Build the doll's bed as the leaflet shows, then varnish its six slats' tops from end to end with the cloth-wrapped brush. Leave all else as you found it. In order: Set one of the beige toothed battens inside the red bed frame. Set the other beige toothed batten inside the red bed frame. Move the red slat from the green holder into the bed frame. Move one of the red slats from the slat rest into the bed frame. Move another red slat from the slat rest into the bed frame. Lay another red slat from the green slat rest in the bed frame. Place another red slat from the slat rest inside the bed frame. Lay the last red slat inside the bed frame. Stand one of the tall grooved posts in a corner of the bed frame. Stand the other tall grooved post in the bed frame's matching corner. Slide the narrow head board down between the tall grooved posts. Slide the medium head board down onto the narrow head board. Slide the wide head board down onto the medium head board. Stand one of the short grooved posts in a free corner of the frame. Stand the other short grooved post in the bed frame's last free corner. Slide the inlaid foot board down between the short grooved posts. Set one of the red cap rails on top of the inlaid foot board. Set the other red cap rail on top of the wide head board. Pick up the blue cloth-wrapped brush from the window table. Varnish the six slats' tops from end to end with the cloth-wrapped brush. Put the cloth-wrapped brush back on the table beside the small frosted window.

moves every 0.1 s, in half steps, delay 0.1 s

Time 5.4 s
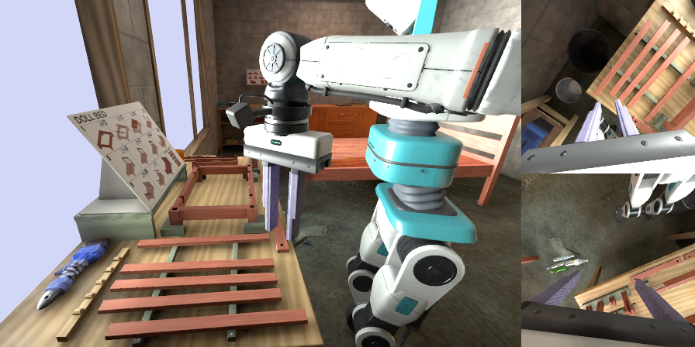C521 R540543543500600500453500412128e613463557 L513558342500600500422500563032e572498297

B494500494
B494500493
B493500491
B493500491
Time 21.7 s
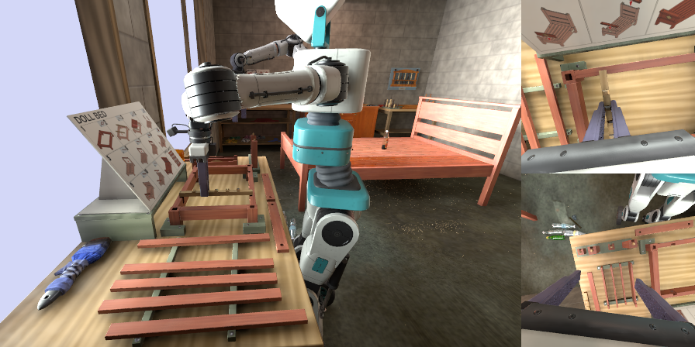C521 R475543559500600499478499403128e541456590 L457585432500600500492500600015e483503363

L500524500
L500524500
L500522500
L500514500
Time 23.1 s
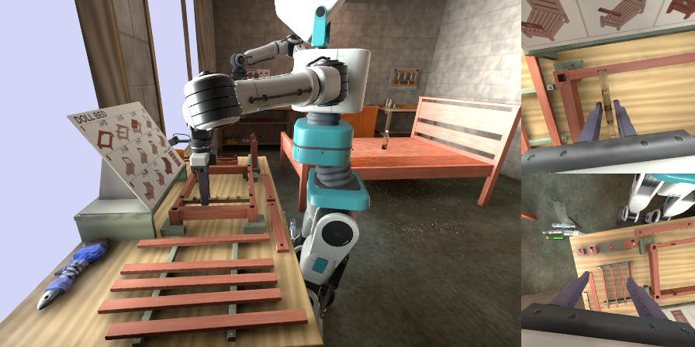C521 R475543559500600499478499403088e541456590 L457592432500600500492500600028e482506364

R500500500500500500460
R500500500500500500460
R500500500500500500465
hold
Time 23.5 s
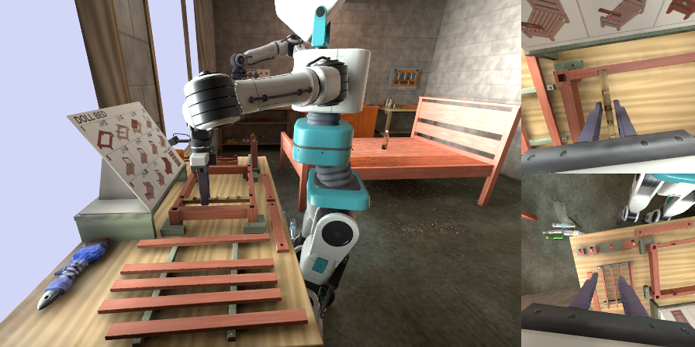C521 R475543559500600499478499403048e541456590 L457592432500600500492500600028e482506363

hold
hold
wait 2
R502496505500504500500 L500492500
R510488514500514500500 L500480500
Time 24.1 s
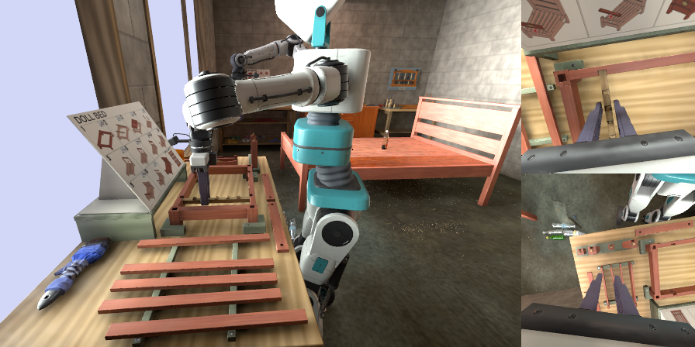C521 R475543559500600499478500403028e541456590 L457592432500600500492500600028e482506363

R522492527500526500500 L499466497
R532504540500538500500 L500456496500498500500
R539516551500550500500 L497450486500494500500
R544520559500558500500 L492446471500490500500
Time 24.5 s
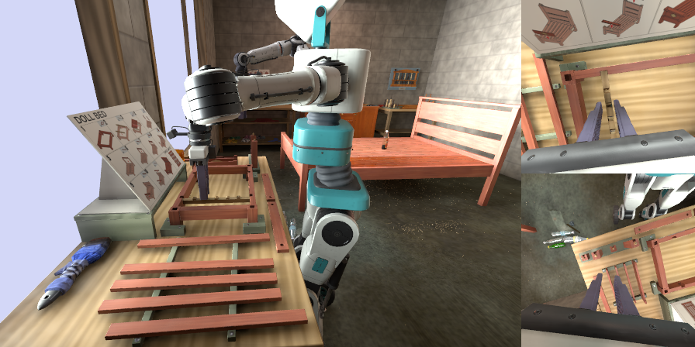C521 R480542565500600499460499408028e548457592 L457585431500600500491500600028e483504362

R548522561500560500500 L488442459500484500500
R549524563501562498500 L486440452498480499500e526472469
R551524564501562498500 L484440447498480499500e530472471
R550522566503562499500 L482442446500480500500
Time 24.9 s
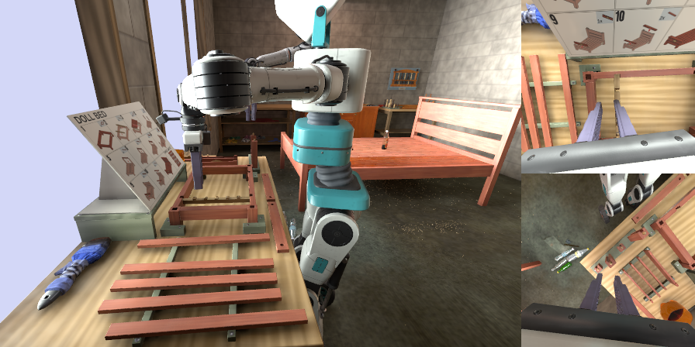C521 R490547578499600499424499435028e561463598 L455572423500600500480500598028e488499356

R549522563503562499500 L484442445500478500500
R549522563501562498500 L484440445500478500500
R548524565501562498500e556530504 L484440447500480500500
R550524566503562499500e547492490 L483440449498480499500
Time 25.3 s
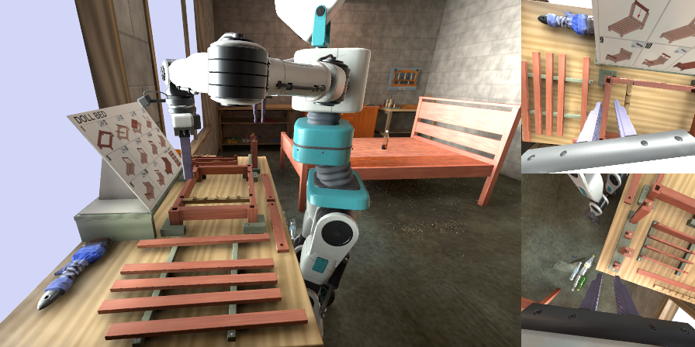C521 R500552592499600499403499477028e575475603 L451559411500600501465499594028e495495350

R550522566503562499500 L485446449498480499500
R549522563501560498500 L488450453500482500500
R547520558501556498500 L488458459500484500500
R539520551503548499500 L489464466500486500500
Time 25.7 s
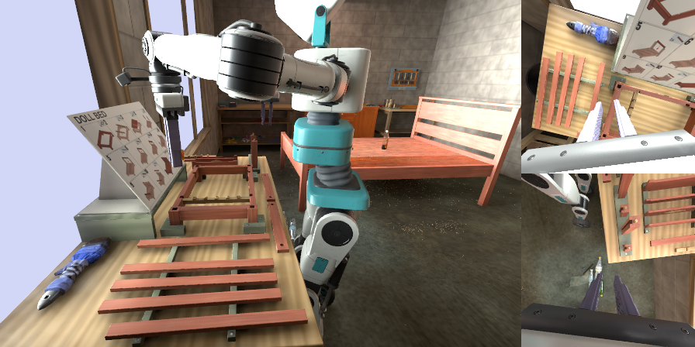C521 R511557606499600499403500524028e584471600 L448547400500600501451499587028e500492347

R528522538502536501500 L492480476498490499500
R521526525500524500500 L494498483498494499500
R512522513500514500500 L495506490
L498506495500498500500
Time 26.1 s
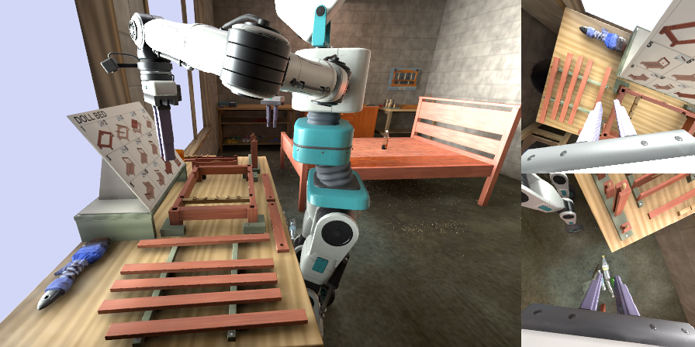C521 R518562614499600500414500551028e587468598 L446542394500600501445500583028e501492346

L501502498
hold
hold
B500500504
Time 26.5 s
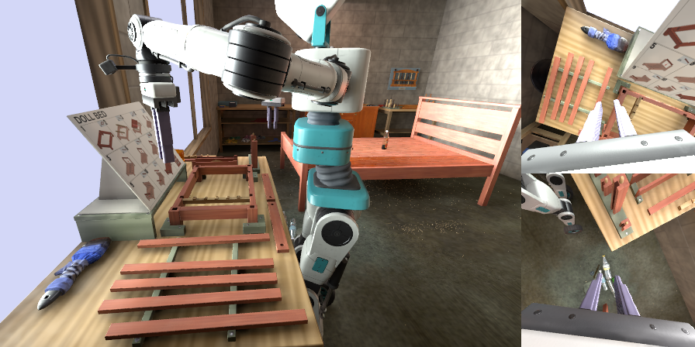C521 R518563615499600500415499553028e587468598 L446543394500600501444500583028e501492346

B501500515
R500500500 B502500531
R496500499 B502500546
L501500498 B503500558
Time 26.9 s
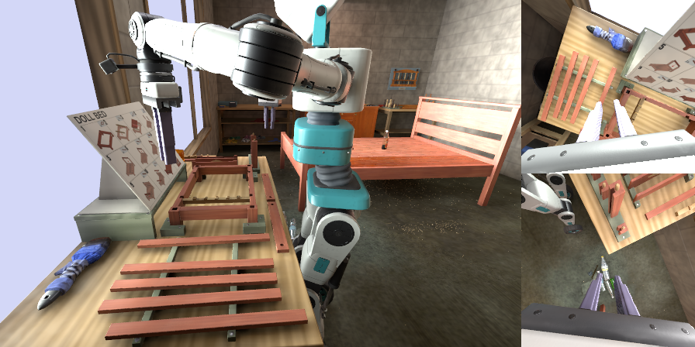C521 R514564613499600500413499550028e580468599 L448543390500600500441500581028e507492343

R498500499 B503500565
L501500498 B504500569
B504501567
B503501562
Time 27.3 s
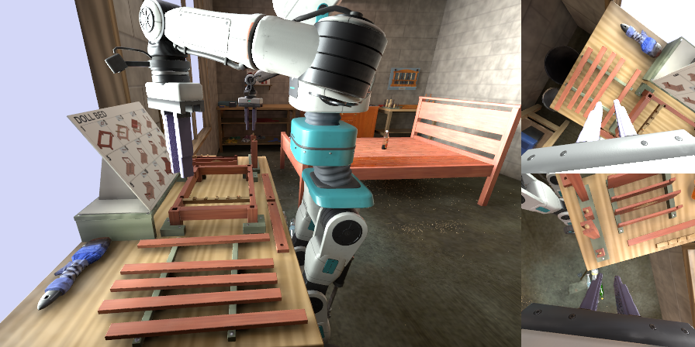C521 R483564599500600500405500531028e553469599 L465543367500600501426500567028e531492334

B502500552
R502500501500500500500 B502500539
B502500523
R499500502 L497500501 B500500510
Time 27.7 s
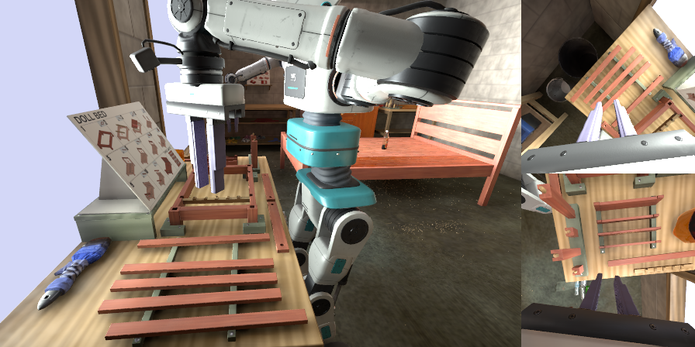C521 R462564584500600500401500515028e531469595 L482543352500600501416499554028e552492330

R501500503 L497500503 B497500510
B493500521
R501498498 L503500499 B488499536
B484499549
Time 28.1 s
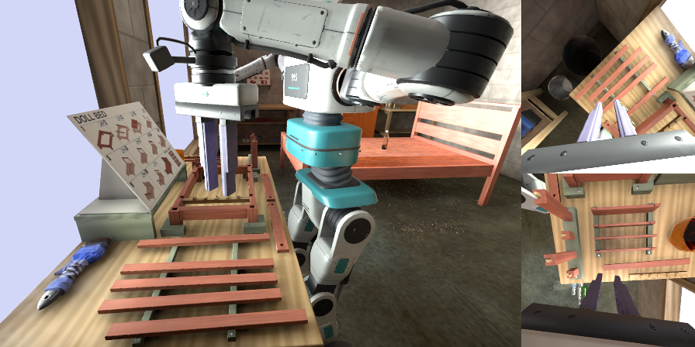C521 R457564580500600500401500511028e526468594 L488543349500600500414500550028e559492330

R501500498 L505500498 B482499559
B480499566
R498500499 B478499571
B477499573
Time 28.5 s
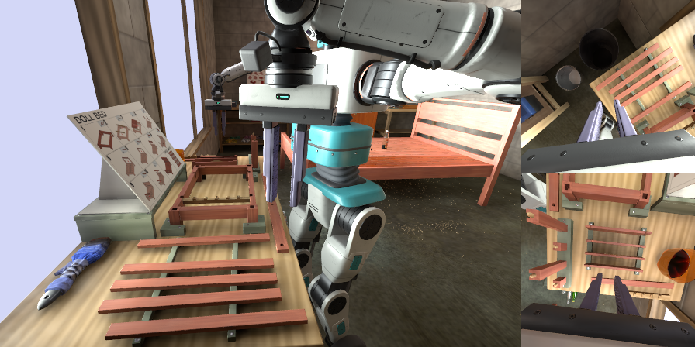C521 R447564562500600500400500494028e512469588 L517543340500600500406500535028e590492333

B477498572
R500500500 B478498568
B481499561
B484499552
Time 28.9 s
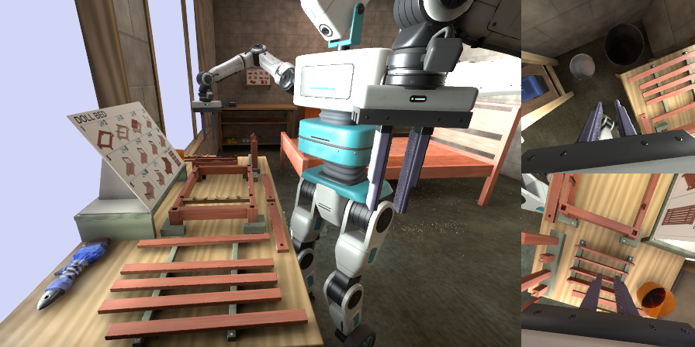C521 R440563540500600500403500475028e497469577 L551543336499600500401499516028e629492346

B487499541
R499500502 L497500501 B491500528
B496500514
R499502502 L496500499
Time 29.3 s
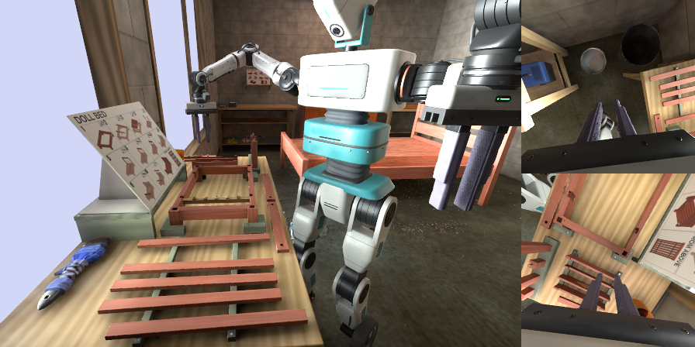C521 R437563523500600500408500460028e489469569 L577543338499600500400499501028e650492357

R499502502
hold
hold
hold
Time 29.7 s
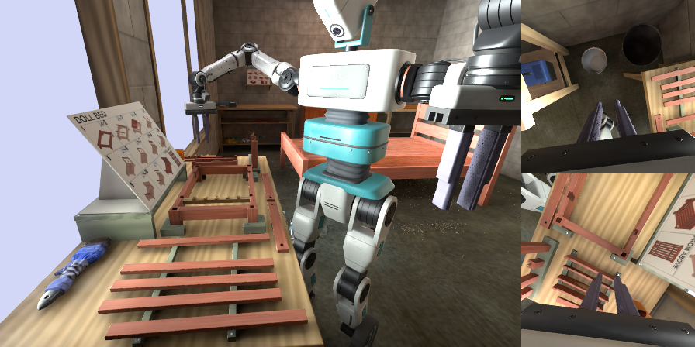C521 R436564522500600500409500459028e489468569 L579543338500600500400500500028e650492357

hold
R499500502500502500500
R496494511500510500500
R493490525500520500500
R486500542500532500500
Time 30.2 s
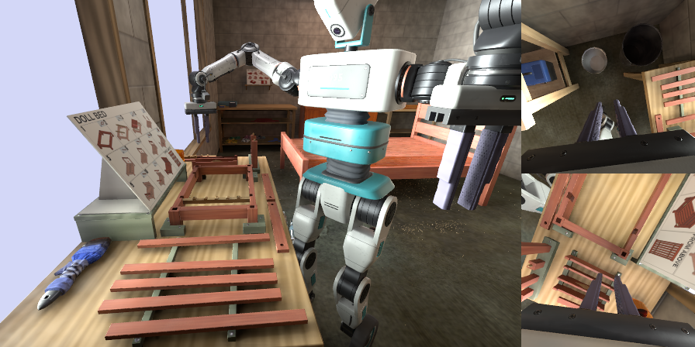C521 R436563523500600500407500462028e489468569 L579543338500600500400500500028e650492357

R481516555500544500500
R479528567500554500500
R478530575500560500500
R478530577500562500500
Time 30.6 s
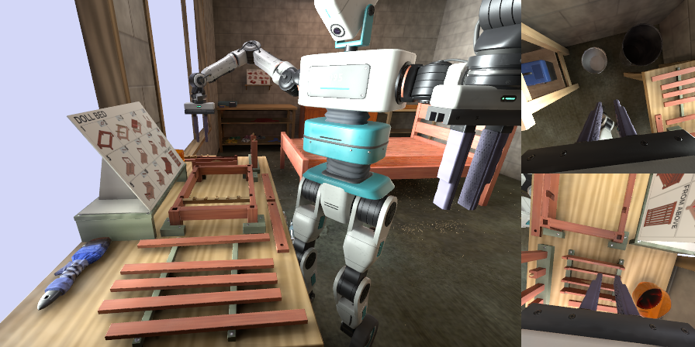C521 R433565532500600500401500487028e491466570 L579543338500600500400500500028e650492357

R476532576502562501500
R476534576502562501500
R476532576500562500500
R476530576500562500500
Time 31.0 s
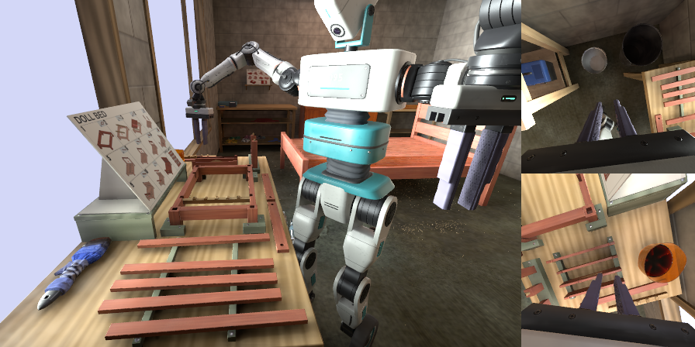C521 R428572549500600500406500534028e490468570 L579543338500600500400500500028e650492357

R476532576502562501500
R476532576502562501500
R476532576502562501500
R478532577502560501500
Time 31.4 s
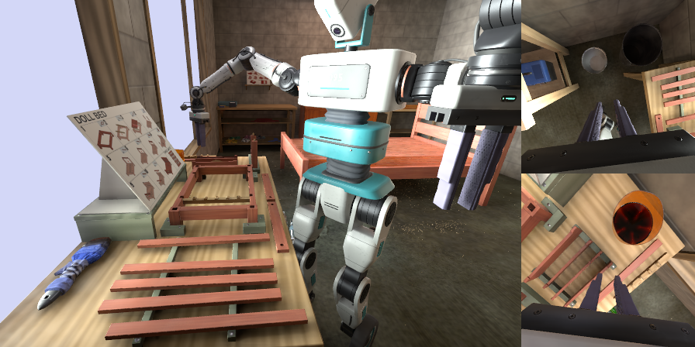C521 R422580568500600500437501578028e486474570 L579543338499600500400499500028e650492357

R478530575500558500500
R480526565500552500500
R483526556502544501500
R488528538502530501500
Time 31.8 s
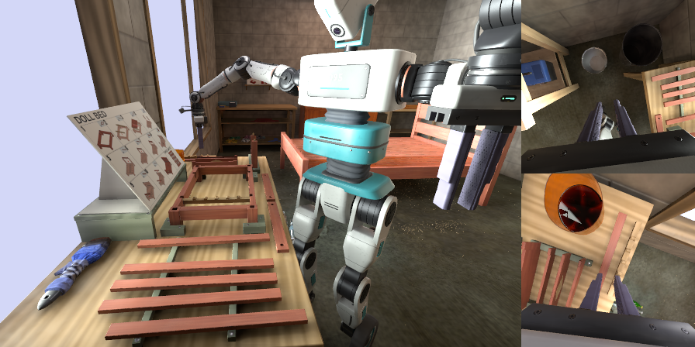C521 R417586584501600499476501597028e482484569 L579543338499600500400499500028e650492357

R492528522502518501500
R496518511
hold
hold
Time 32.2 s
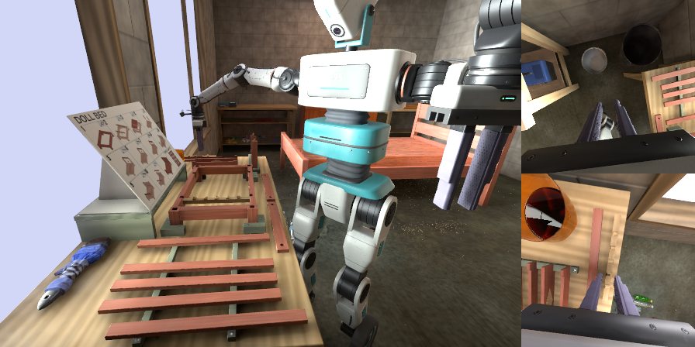C521 R416592590501600499492501600028e479492568 L579543338500600500400500500028e650492357

hold
hold
hold
hold
R497516501
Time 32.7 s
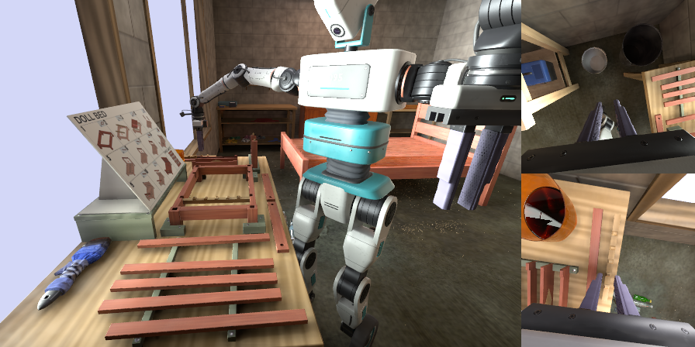C521 R416592590500600500492500600028e479491568 L579543338500600500400500500028e650492357

R497532501
R500540500
R499540502
R499536502
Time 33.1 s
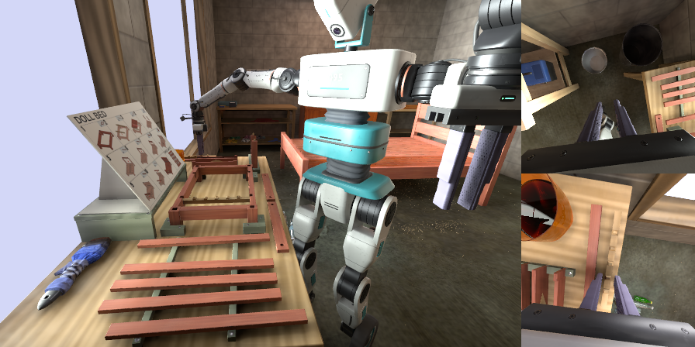C521 R415598590500600500492500600028e478496567 L579543338500600500400500500028e650492357

R500528500
R500514500
hold
hold
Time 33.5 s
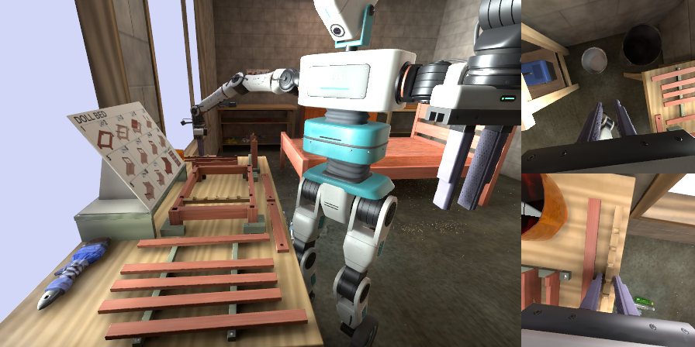C521 R415603591500600500492500600028e477501566 L579543338500600500400500500028e650492357

hold
R498500499502500501472
hold
R500500500500500500500
hold
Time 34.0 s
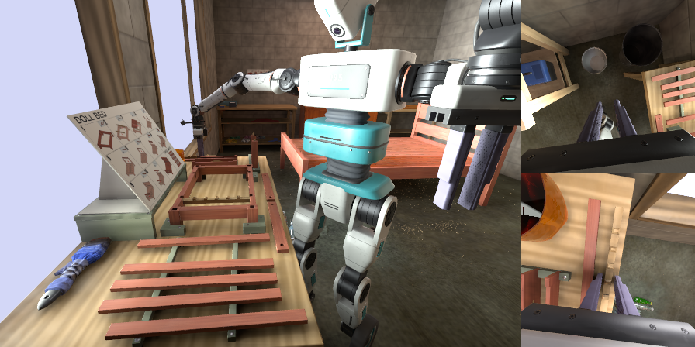C521 R415603591500600501492499600020e477501567 L579543338500600500400500500028e650492357

hold
hold
R501488498
R501466496
R507442488
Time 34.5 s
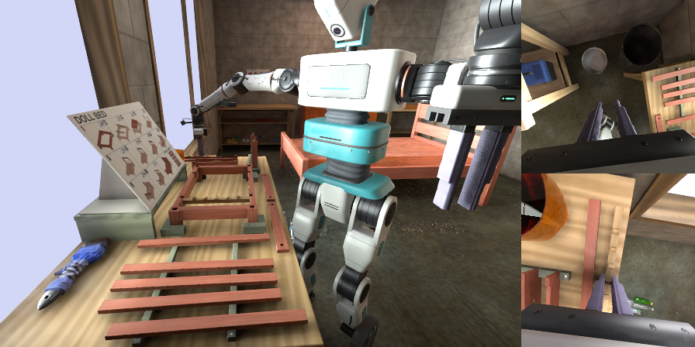C521 R415602590500600501492499600015e477500567 L579543338500600500400500500028e650492357

R518426470
R527416450
R535412436
R541414426
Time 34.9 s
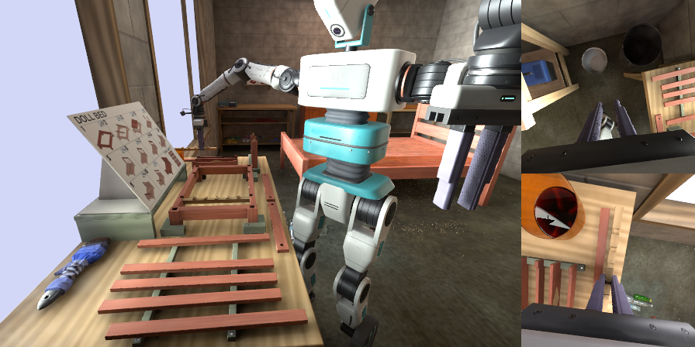C521 R418587584500600501492499600015e482482569 L579543338500600500400500500028e650492357

R545420419
R549436409
R552454402e536436484
R556474395
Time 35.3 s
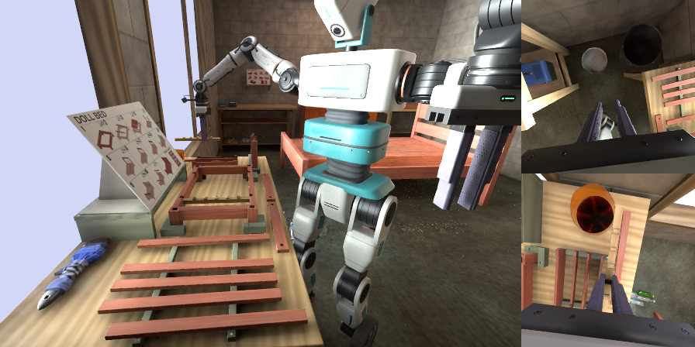C521 R428570567500600501492499600015e491461566 L579543338500600500400500500028e650492357

R557492393
R558508391
R557518393
R557522393
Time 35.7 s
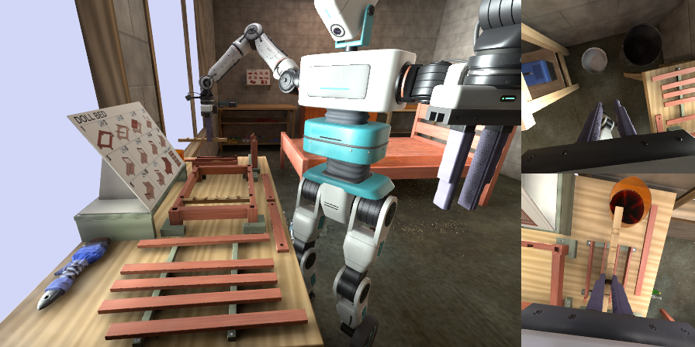C521 R441568544500600501492499600015e494450560 L579543338500600500400500500028e650492357

R555524393
R557524393e470490455
R556524395e469508474
R556524395e462524481
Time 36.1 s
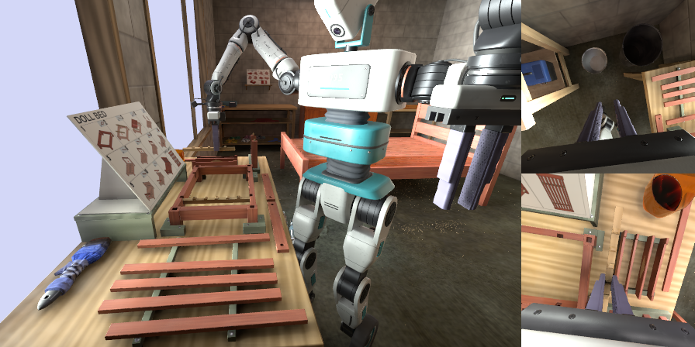C521 R453573520500600502492498600015e489446549 L579543338500600500400500500028e650492357

R556524395497502501500e454526470
R552522402e451532467
R545522414e455528460
R533522435e464520452
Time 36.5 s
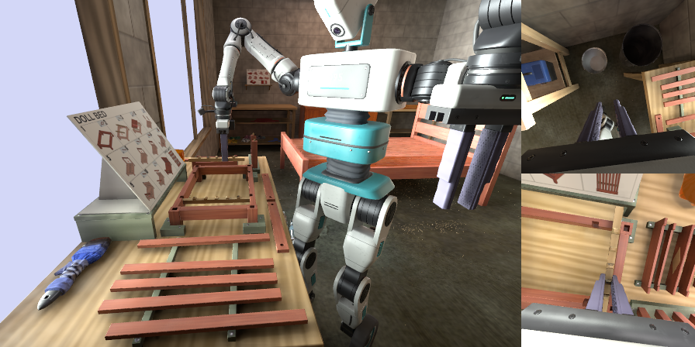C521 R465578498499600501492499600015e479451541 L579543338500600500400500500028e650492357

R519526460e471520463
R510522480e480522486
Re491514501
R498502499
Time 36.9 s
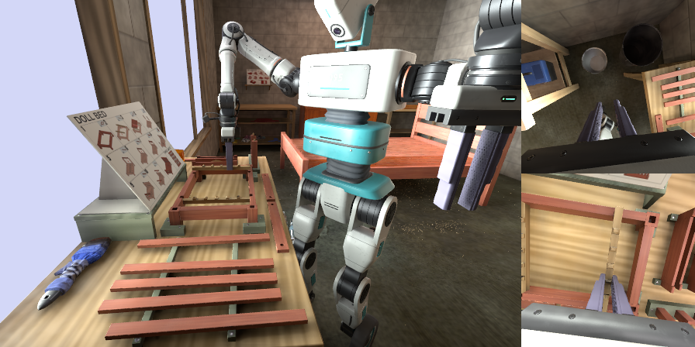C521 R471582488500600501492499600015e472456533 L579543338500600500400500500028e650492357

hold
hold
hold
hold
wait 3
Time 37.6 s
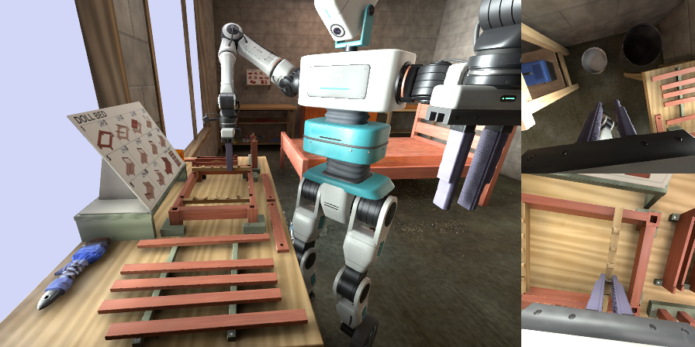C521 R471583488500600500492500600015e472456534 L579543338500600500400500500028e650492357

hold
R497498501
hold
R500500500
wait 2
R502506501
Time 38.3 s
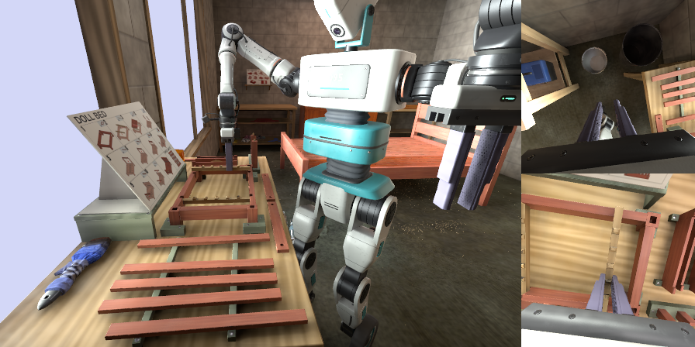C521 R470583488500600500492500600015e472456534 L579543338500600500400500500028e650492357

R506514502498500499500
R504516501
R502516501
R500518500
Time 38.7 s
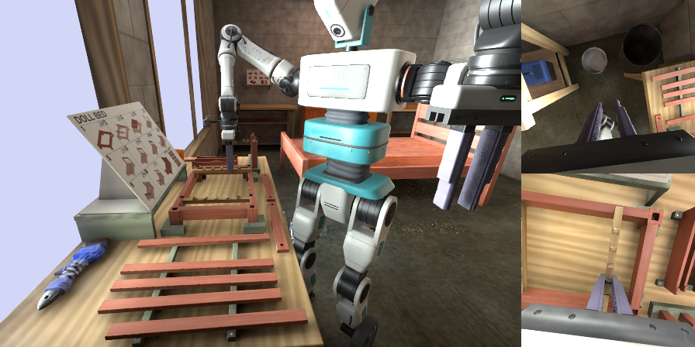C521 R471585488500600500492500600015e471458533 L579543338500600500400500500028e650492357

R500524500
R500526500
R500522500
R500512500
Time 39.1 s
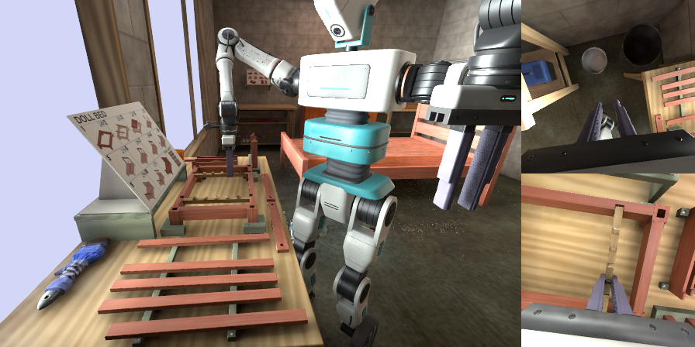C521 R471591488500600500492500600015e468461531 L579543338500600500400500500028e650492357

R500504500
hold
hold
R500504500501500498516
hold
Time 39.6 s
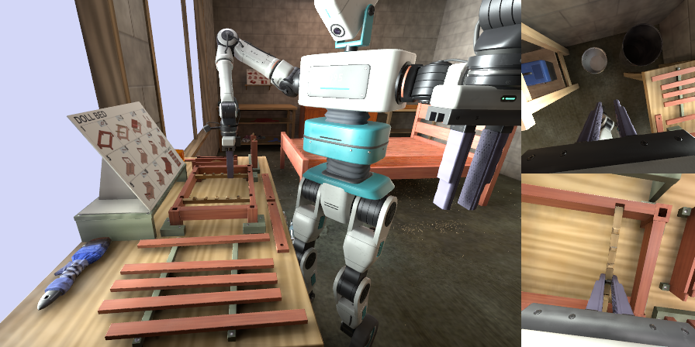C521 R471592488500600500492500600015e468462530 L579543338500600500400500500028e650492357

hold
hold
hold
hold
R500486500e508486501
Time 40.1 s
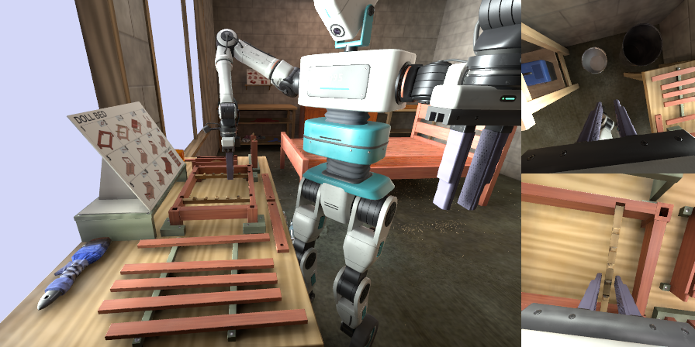C521 R471592488501600500492500600031e467462530 L579543338500600500400500500028e650492357

R499464502e520470514
R488452521
R471458555
R456472582500498500500
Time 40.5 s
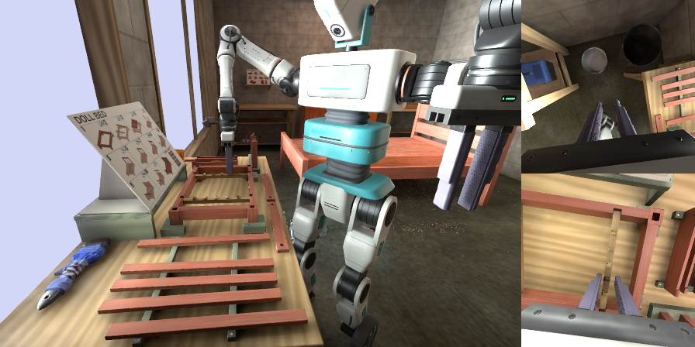C521 R470586490500600500492500600031e472458535 L579543338500600500400500500028e650492357

R446486599e546488571
R440494610
R438496614
R438496614
